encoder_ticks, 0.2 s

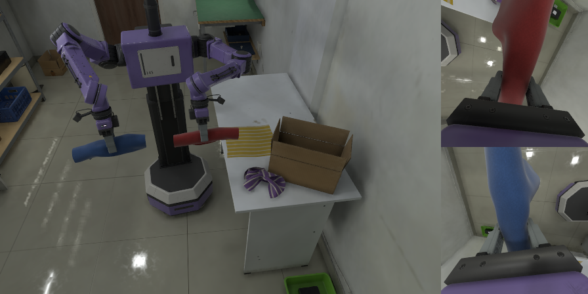R joints 138 23 29 79 119 71 90, 625 -240 358, 21 2 -98, -97 -8 -21, 50. L joints 94 28 97 79 45 106 106, 632 111 338, 30 -1 -95, 95 -3 31, 50. Torso joints 798. Base. Camera 1518 -34 1102, -71 17 -68, 24 97 -1
3613,2315,2373,2948,3398,2850,3070,50,3115,2364,3149,2949,2558,3250,3250,50,798,0,0,2048

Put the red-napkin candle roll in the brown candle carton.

3616,2316,2373,2951,3398,2850,3071,40,3116,2365,3149,2952,2558,3251,3251,40,798,9,0,2048
